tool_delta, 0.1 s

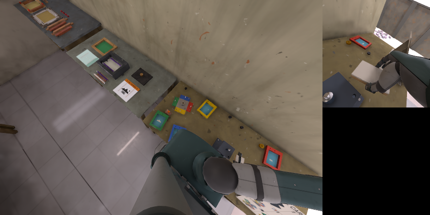R 581 897 -104, 15 96 25, 88 -1 -48, 35, tips 15 12 124, 16 78 125, 6 45 63. Base. Camera 1850, 0 93 36, 100 0 0

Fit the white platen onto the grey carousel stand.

R469458487500500506485t502528495i502473494m500500500 B500500500
